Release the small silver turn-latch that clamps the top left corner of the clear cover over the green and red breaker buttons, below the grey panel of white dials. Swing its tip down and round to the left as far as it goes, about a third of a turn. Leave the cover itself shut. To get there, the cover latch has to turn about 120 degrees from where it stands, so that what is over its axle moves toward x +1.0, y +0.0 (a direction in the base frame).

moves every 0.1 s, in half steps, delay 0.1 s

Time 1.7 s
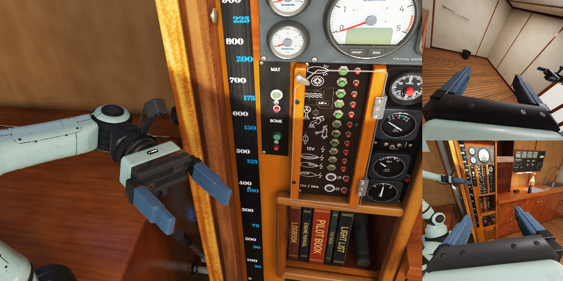C542 R459611210555510583583485447094e366607206 L483611337564508424429470436094e389590335

hold
Le490502513
Le472508534
Le458514555
Le452518568
Le451522574
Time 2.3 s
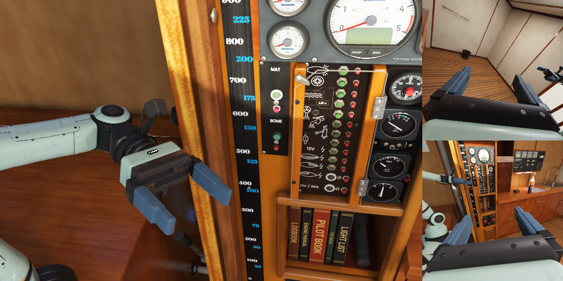C542 R459611210555510583583485447094e366607206 L483611337564508424429470437094e386591339

Le453526576
Le457530580
Le459532581
Le466536583
Le470540582
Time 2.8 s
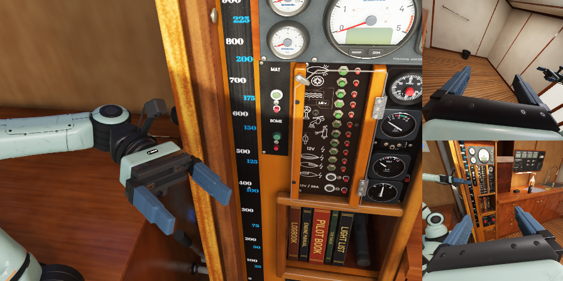C542 R459611210555510583583485447094e366607206 L483611337564508424429470437094e377595354

Le474542582
Le480546581
Le484546581
Le489550580
Le493550579
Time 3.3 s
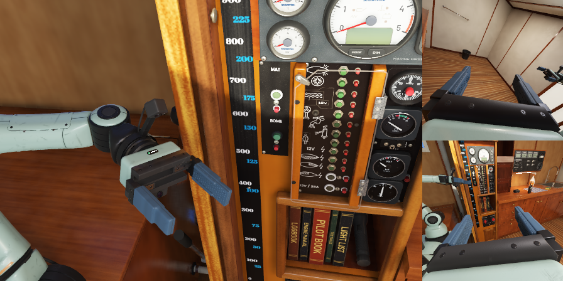C542 R459611210555510583583485447094e366607206 L483611337564508424429470437094e372604370

Le497552577
Le503552572
Le506552568
Le510550563
Le513550561
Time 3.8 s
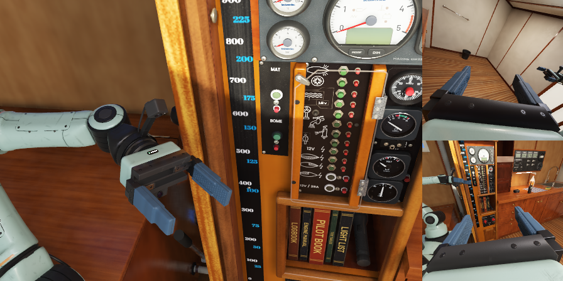C542 R459611210555510583583485447094e366607206 L483611337564508424429470437094e371615387

Le515548557
Le519548554
Le520546550
Le522546548
L508498501498494500500e518532532
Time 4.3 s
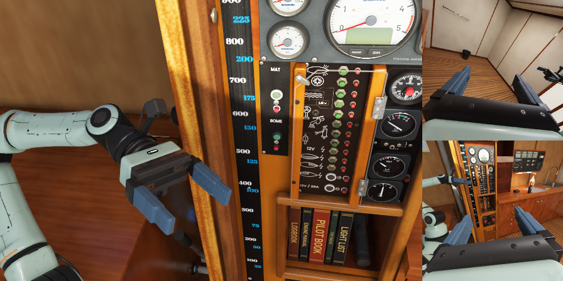C542 R459611210555510583583485447094e366607206 L483611337564508424429470437094e374623396

L528490501495480505500e509502505
L549482502493466507500
L561476503489456507500
L565474504487450506500
L565474508484448504500
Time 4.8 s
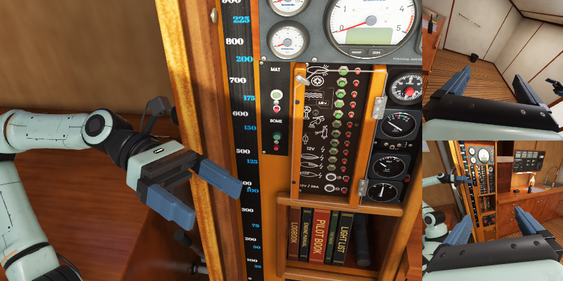C542 R459611210555510583583485447094e366607206 L490608337576507436441465427094e376623396

L562474511482448502500
L560472513482450500500
L556472513482450498500
L554472516481450496500
L552472516483448496500
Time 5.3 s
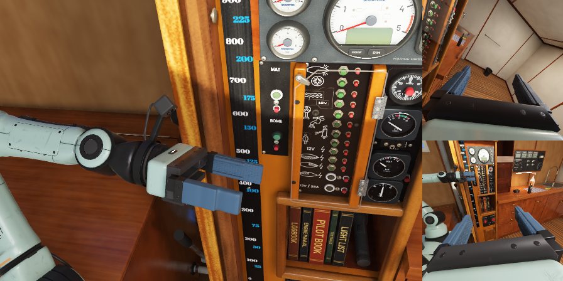C542 R459611210555510583583485447094e366607206 L502603339593502464469455416094e376610383

L548474516483448496500
L547474519483448496500
L543476519483450496500
L539478520484450498500e530448378
L537480520484450498500e533456375
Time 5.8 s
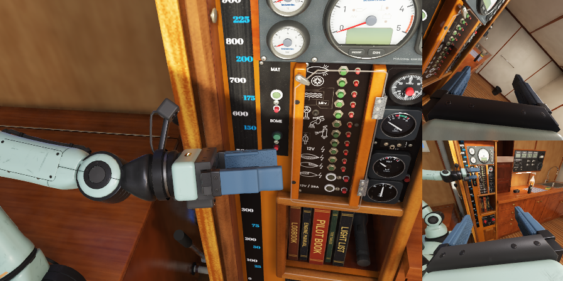C542 R459611210555510583583485446094e366607206 L511597343600498498497446416094e379597364

L532480518484448498500
L530482518485448496500
L526482519485448496500
L524484519485450496500
L520484518483450494500
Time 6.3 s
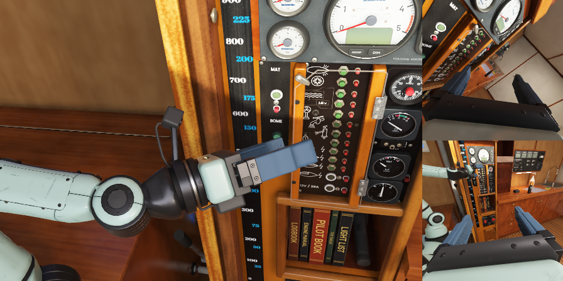C542 R459611210555510583583485446094e366607206 L518593347594497533524437426094e387590342

L516486516485450494500
L512486517485450494500
L508486517485448492500
L506486515485448492500e581496466
L502486514487448490500
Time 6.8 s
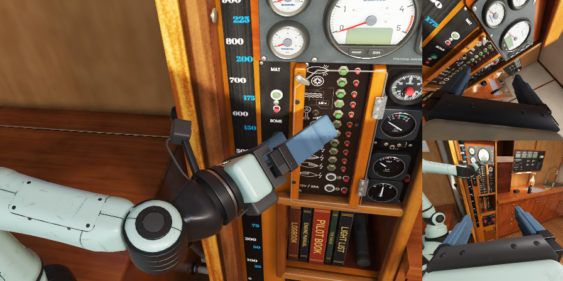C542 R459611210555510583583485446094e366607206 L520590350578498563543429444094e401588334

L499486512489450489500
L495488511489450489500
L493488509490450487500
L491488507490448487500
L489490505492448487500
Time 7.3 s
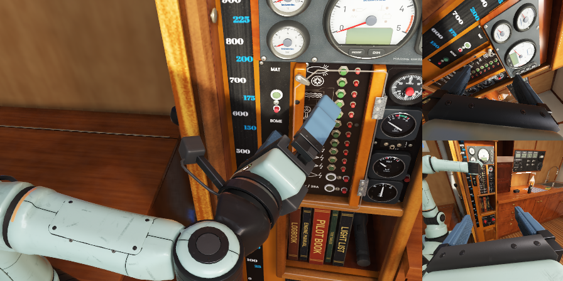C542 R459611210555510583583485446094e366607206 L520587352552499585553422467094e416589325

L485492506492450487500
L484496504494456487500
L488498503497470490500
hold
hold
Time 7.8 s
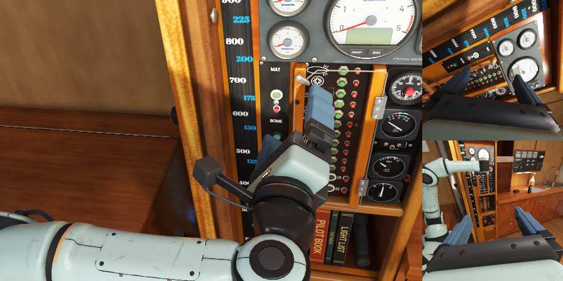C542 R459611210555510583583485446094e366607206 L517586353525500597553416486094e429594313

hold
hold
L506496532500500500460
L514492563500500500460
L521490592500500500460
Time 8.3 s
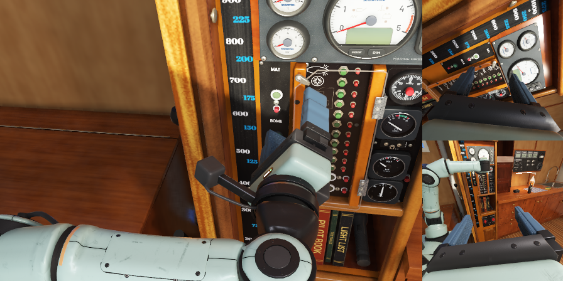C542 R459611210555510583583485447094e366607206 L518586356524500597553416487054e431594314

L522492600500500500472
L520494584
L514496565
L509498541
L505500526
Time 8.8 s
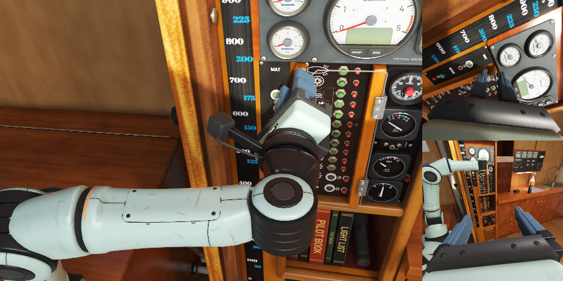C542 R459611210555510583583485447094e366607206 L521584371523500597553416487026e433593320

L504500516
L503500510
hold
hold
hold
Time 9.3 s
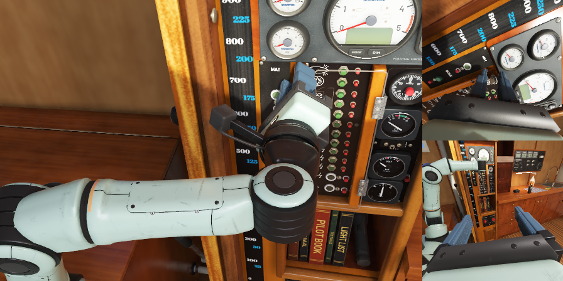C542 R459611210555510583583485447094e366607206 L522584374524500597553416487026e434593322

L500500500500500500474
hold
hold
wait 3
L500502500504498516500
L500502500508498535500
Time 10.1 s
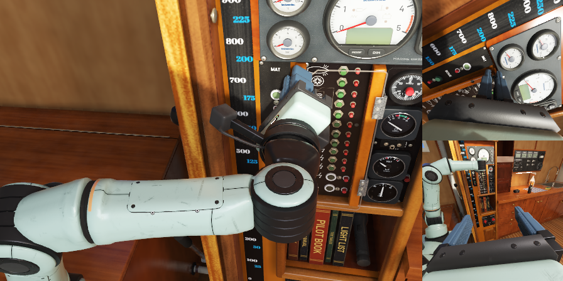C542 R459611210555510583583485447094e366607206 L522584374524500597553416487011e434593322

L500502500516498563500
L498502500520500586500
L498502500525500610500
L498502500529500627500
L498502500533498639500
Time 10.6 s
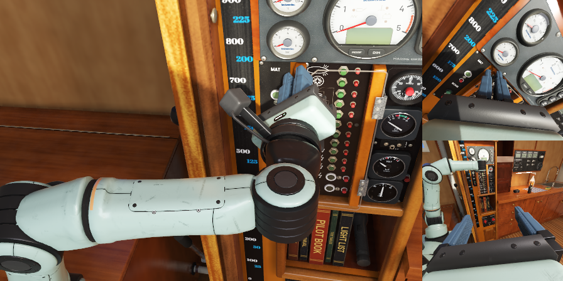C542 R459611210555510583583485447094e366607206 L522584374523499597581445480011e434593322

L498502500533498643500
L498502500534498645500
L496502500534498645500
L496502500536498645500
L496502500535498643500
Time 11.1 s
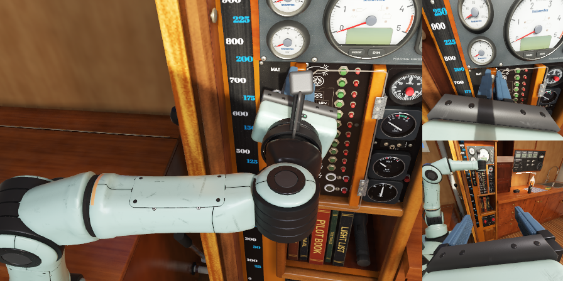C542 R459611210555510583583485447094e366607206 L522584374524500597591536478011e434593324

L496502500532498631500
L494502501528498613500e501498512
L494502501521498588500
L494502501516498563500
L494500501509498541500
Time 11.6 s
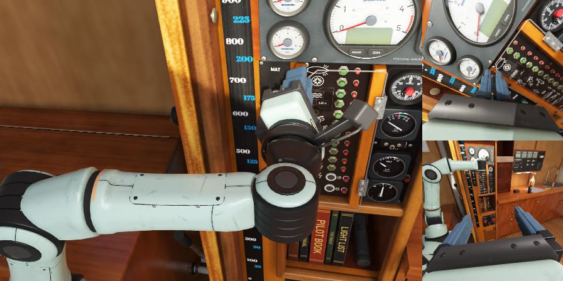C542 R460611210555510583583485447094e366607206 L522584374524500597529595493011e434592326

L494500501505498526500
hold
hold
hold
hold
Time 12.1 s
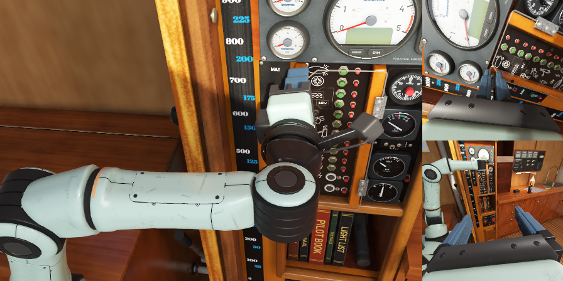C542 R460611210555510583583485447094e366607206 L522584374524500597516599496012e434592327

L494500501502498504514
hold
hold
hold
L502500498
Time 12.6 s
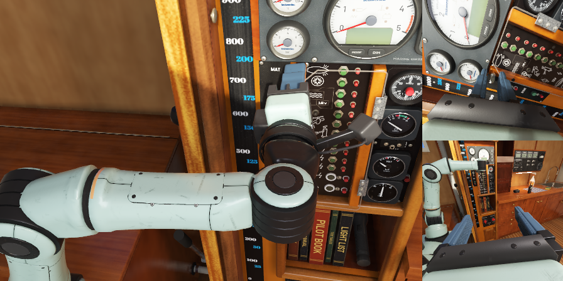C542 R459611210555510583583485447094e366607206 L522584374523500597515599497026e434592326

L498500486
L492500471500500500532
L487500445
L481500426500500500540
L477500408500500500536
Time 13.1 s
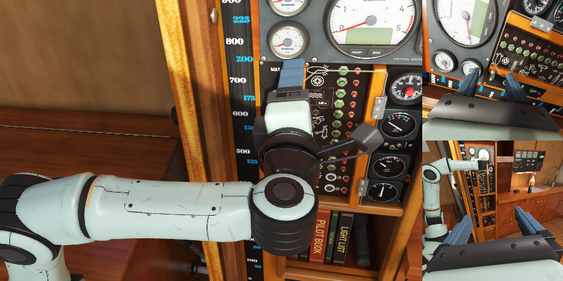C542 R459611210555510583583485447094e366607206 L521585369523500597514599497072e434592325

L476500400
L479500408
L481500424
L488500449
hold
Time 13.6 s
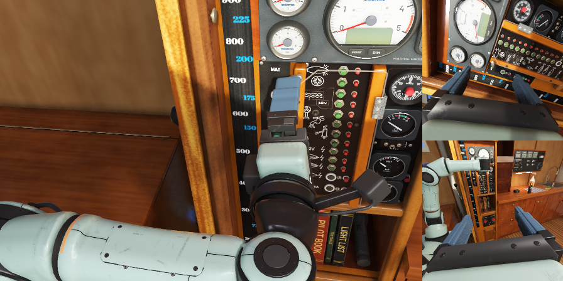C542 R459611210555510583583485447094e366607206 L517584352523499597514599497094e431594316

hold
hold
hold
hold
hold
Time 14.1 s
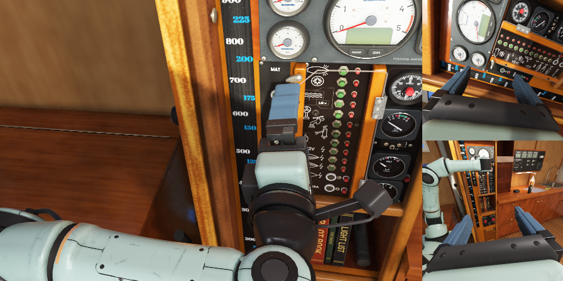C542 R459611210555510583583485447094e366607206 L516584349523500597514599497094e431594314

hold
hold
hold
hold
